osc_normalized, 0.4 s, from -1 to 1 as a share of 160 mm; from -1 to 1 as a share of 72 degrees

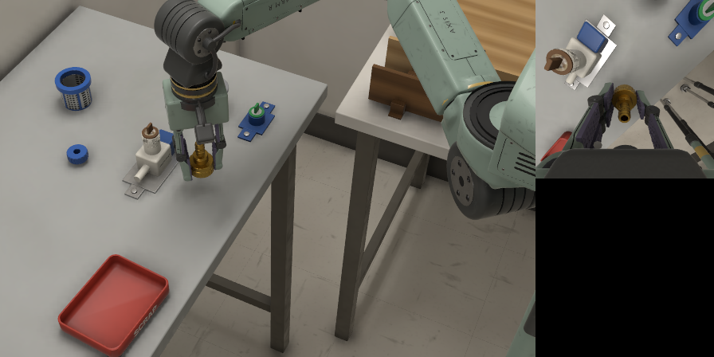R 631 123 908, 0 0 -100, -72 -69 0, 35. Camera 107 800 1820, 34 -57 -75, -86 -52 0

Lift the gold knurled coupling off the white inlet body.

[-0.001, 0.001, -0.203, 0.000, 0.002, -0.084, 1.00]
